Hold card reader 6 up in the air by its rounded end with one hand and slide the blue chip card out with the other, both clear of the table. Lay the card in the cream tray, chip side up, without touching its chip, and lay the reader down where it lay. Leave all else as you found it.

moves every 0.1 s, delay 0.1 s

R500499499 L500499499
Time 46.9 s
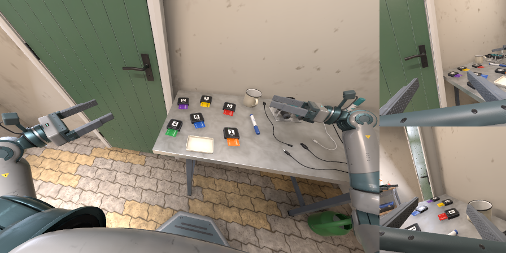C548 R590586368418507556555532577128e637619255 L413581347563507577577497437128e377639238

R497499499 L502499500499500500500
R493499499499501498500 L504498502497499500500
R485499500497503496500 L509497507494498499500
R476499501495504493500 L515496512490497498500
R466499501493506491500 L520496516487496497500
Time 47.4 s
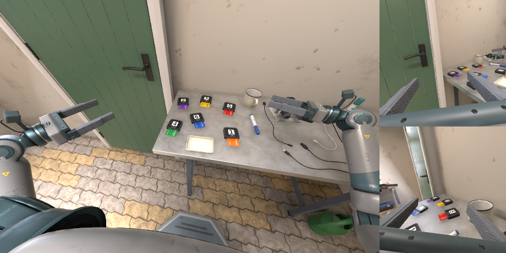C548 R588586368418509557557532576128e638619254 L414581348563509577578495438128e376637239

R456499502490507488500 L524495519484495497500
R448499502489509486500e510477518 L526494520483494497500
R444499501488509485500e504476531 L528494521482494497500
R443500501488510485500e495479543 L528495521481494497500
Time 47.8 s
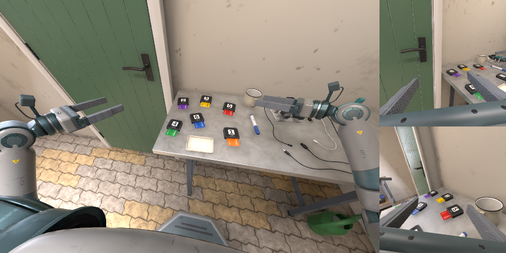C548 R575586369425526561566532568128e641613257 L422580355559520578581482444128e367630249

R443500501488510485500 L528494521481494497500
R443503501488510485500 L527494520481494497500
R444506501488510484500 L527494520482494497500
R444511501487511484500 L528494518482495497500
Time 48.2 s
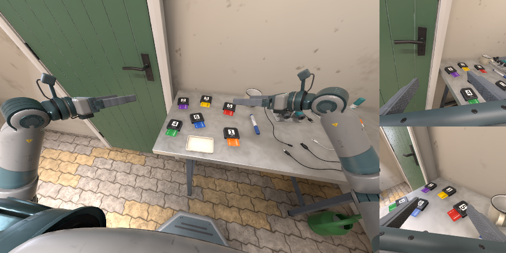C548 R555587370439547564579527555128e638606273 L432578362555535576583467455128e358617267

R445515501487511484468 L529494516482495497500
R444519500487510484500 L531493511481495497500
R445522499488510484500 L534493505481494498500
R445523498488510485500 L538493498481494497500
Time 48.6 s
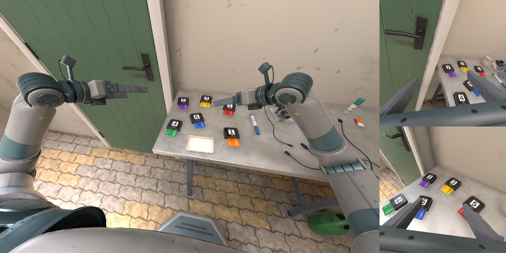C548 R542595368457566562589519542096e629603294 L447580366551549571584456469128e361604283

R446523498488510485500e442468553 L540493493482495497500
R451521498489509486500e453457546 L540493490483495497500
R459517498490507488500e462448539 L538493489484496497500
R470513498492506491500e471457528 L533493490486497498500
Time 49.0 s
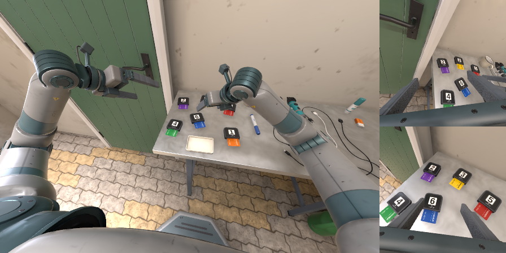C548 R524603368477580556595507530096e609594312 L459578365549561562584448486128e370596303

R479508498495504494500e479468519 L525494492490498499500e523486530
R488505498497502496500e487481511 L515496495494498500500e512488517
R494502498 L507497496497499500500
L503498498
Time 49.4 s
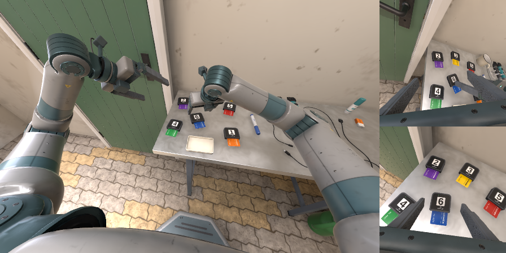C548 R515607367488585551597500524096e600582319 L468577362548569555584445496128e378591315

hold
hold
hold
hold
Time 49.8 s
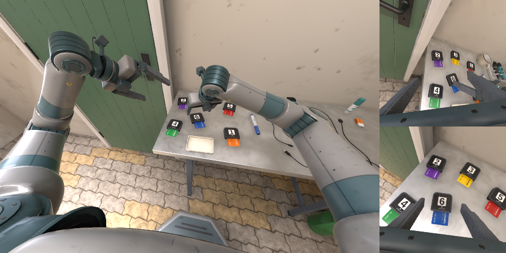C548 R514607367488586550597499524096e600581320 L469576362548569554583445497128e379590316

hold
R501498498 L501498498
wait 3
R500503501 L501499498
R500508505
R498518510
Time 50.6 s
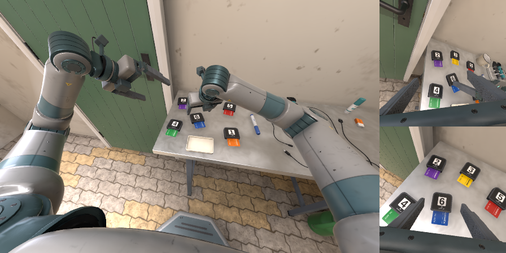C548 R514608367488586550597499524096e600581320 L469576362548569554583445497128e379590316

R497525515500500501500
R497530517
R497530517
R498525514
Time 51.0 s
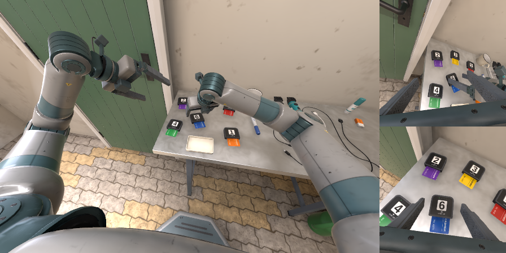C548 R513616372488586550597500524096e599585319 L469576362548569554583445497128e379590316

R498518510
R499512507
R499507504
hold
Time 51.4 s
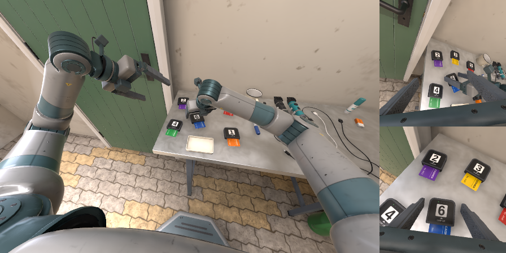C548 R512623376488586550597500524096e598589318 L469576362548569554583445497128e379590316

hold
R501499499500501500500
R501499499500501500460
R501499499500500500460
R500499499500500500460
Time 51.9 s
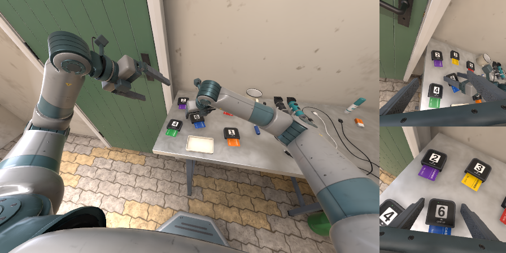C548 R512624377488586550597500523088e598589318 L469576362548569554583445497128e379590316

R501499499500500500490
R501499499500500500490
R501499499500500500490
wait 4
R501495498500501501500 L503498498
R502491498499502502500 L506498497499500499500
R505485496497505503500 L512498495498499499500e505493507
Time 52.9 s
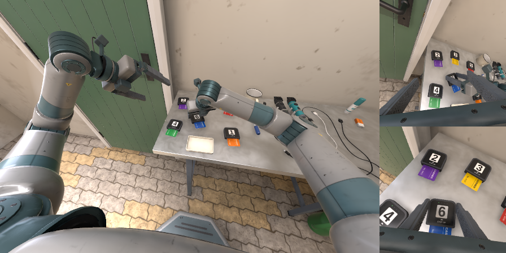C548 R512623377488586550597500523069e598589318 L469576362548569554583445497128e379590316

R507481495494508504500 L517498494497499499500e504486509
R509481493492512506500 L521497492496499500500e510485515
R511484492490514507500 L523497491496499500500e516489518
R512488491489516508500 L525497491495499499500e518488518
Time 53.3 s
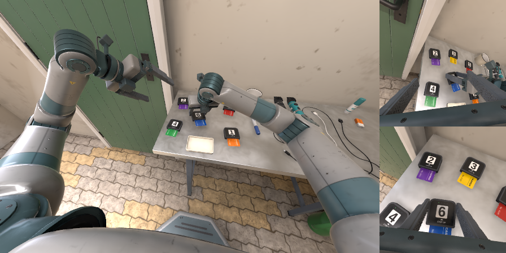C548 R514618375488588546599506515069e598587319 L474576361548570553583444500128e381586319

R513491491488517508500e504492501 L526498491495499499500e515485516
R513492491488518508500e509486501 L525497491495498499500e515485516
R513492491488518508500e513481501 L525497491495498499500e516484516
R513492491488517509500e515481500 L525497491495499499500e514482514
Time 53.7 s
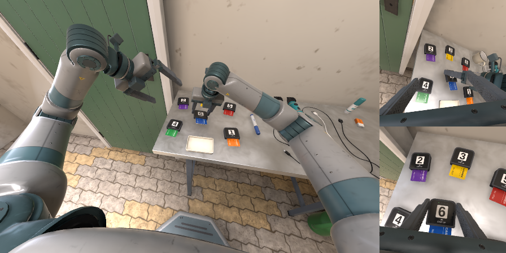C548 R518615373488592536599515494069e599585319 L482576358548573550582443504128e386582325

R513492490488517509500e514486498 L525498491495499499500e518485515
R513491490488517509500e514487498 L525498491495499499500e521491515
R512492490487517509500e514487497 L525499491495499499500e524495515
R513491491487518509500e513490497 L526500492496499499500e521490513
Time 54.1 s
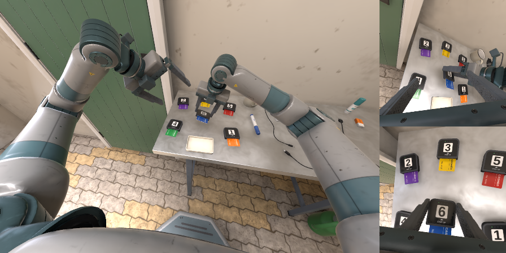C548 R522613370485595526593523472069e604580319 L490575356547575546581443509128e392576331

R512491491488517509500 L526501492496499499460e516487511
R512492491488518509500 L526502493496499499460e518488511
R512492491488517509500 L525502493496498499460
R511492491488517509500e512498495 L525502493495499499460
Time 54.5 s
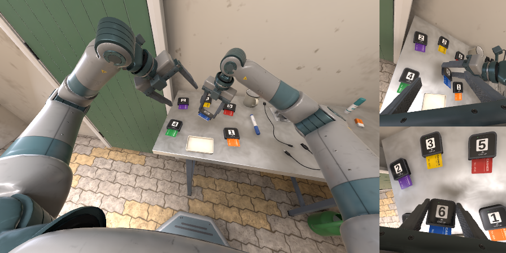C548 R526610367479597515583526450069e608577317 L498576354548577543581442513098e398572335

R511491491488517508500e516491494 L525502494496499499460
R511490491488517508500e517492493 L525502494496499499475
R511491491488517509500e514498493 L526502493496498499500
R511491491488517509500 L526502493496498499500e522494509
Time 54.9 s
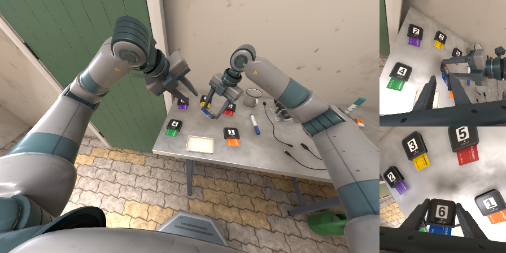C548 R524605367472596507568525431069e607573317 L501574354548578539580442517034e401568342

R511491492488517509500 L526502493495499500500e517486508
R510491492488516508500 L524502494496499499500e515487506
R509492493489515508500 L521502494496499499500e516495506
R507493494492512506500 L516501496
